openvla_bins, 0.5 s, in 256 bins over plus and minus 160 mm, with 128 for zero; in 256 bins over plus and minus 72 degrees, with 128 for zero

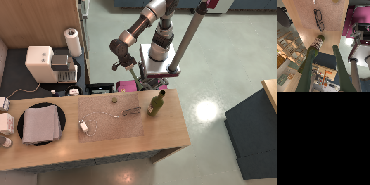R -3 -57 1099, 36 62 69, -31 -62 72, 66. Camera 2219, 14 -45 -88

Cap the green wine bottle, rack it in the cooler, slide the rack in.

71 158 165 132 71 89 175
